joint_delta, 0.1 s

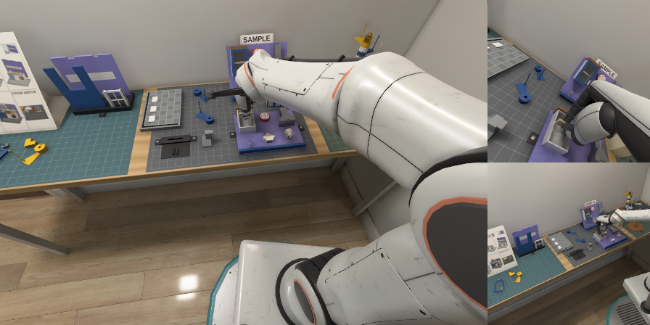R joints -25 -6 124 -37 26 32, 564 205 69, 11 1 -99, 98 16 11, 0, tips 21 57 176, 23 76 178, 9 63 89, -14 60 80, -31 60 72. Torso joints 327. Base. Camera 12 163 581, 56 5 -83, 9 -100 0

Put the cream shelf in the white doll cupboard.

R496504496488512508500t504530488i506471487m500500500r500500500l501499501 B500500500
